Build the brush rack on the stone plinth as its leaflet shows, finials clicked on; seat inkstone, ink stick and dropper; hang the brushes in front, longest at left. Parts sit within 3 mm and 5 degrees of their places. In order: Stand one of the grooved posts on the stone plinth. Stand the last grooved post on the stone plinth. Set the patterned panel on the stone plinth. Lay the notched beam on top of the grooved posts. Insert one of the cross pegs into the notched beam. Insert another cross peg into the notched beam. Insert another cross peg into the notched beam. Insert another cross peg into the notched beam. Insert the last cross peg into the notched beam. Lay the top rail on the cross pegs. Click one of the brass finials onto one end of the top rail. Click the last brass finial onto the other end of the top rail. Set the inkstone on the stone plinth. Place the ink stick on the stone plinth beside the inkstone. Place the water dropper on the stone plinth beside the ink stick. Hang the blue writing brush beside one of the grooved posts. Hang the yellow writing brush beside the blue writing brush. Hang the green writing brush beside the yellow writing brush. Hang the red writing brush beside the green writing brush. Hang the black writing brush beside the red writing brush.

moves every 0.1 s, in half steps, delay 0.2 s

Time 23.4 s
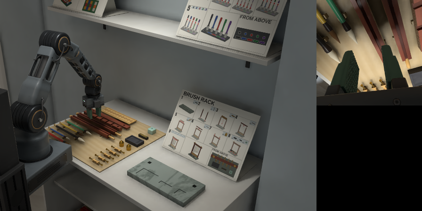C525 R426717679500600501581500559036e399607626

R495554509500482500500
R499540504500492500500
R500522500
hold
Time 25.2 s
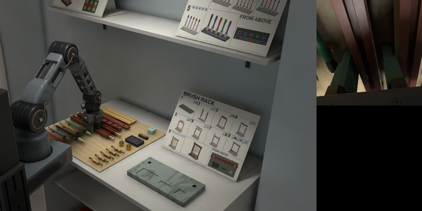C525 R424740683500600500566500575032e403621639

hold
hold
hold
R500482500
R503462495500500498500
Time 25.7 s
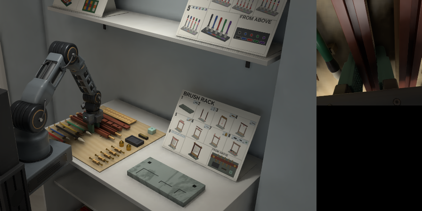C525 R424740683500600500566500575022e403621639

R523446476497500494500
R548440453493500491500
R563442434490498489500
R570446427488498488500
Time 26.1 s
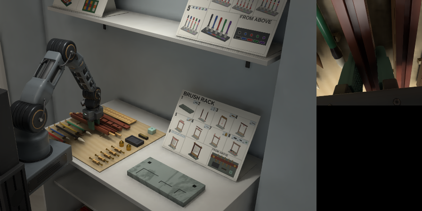C525 R427732680503600499566499575022e403614633

R575452422488498486500
R577456422486498486500
R579458420484498486500
R579460422484498486500
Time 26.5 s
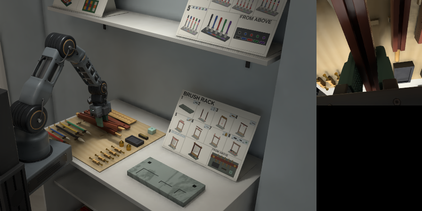C525 R440722666511599492565499576022e405608624

R579464420484498484500
R581464421484498484500
R581464421484498484500
R581466421481498483500
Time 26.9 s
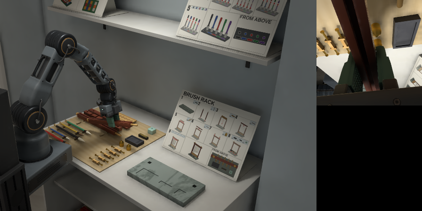C525 R459712646522595480564501577022e408603614

R581466419481498483500
R583464421481500481500
R583464419481500481500
R583466421479500479500
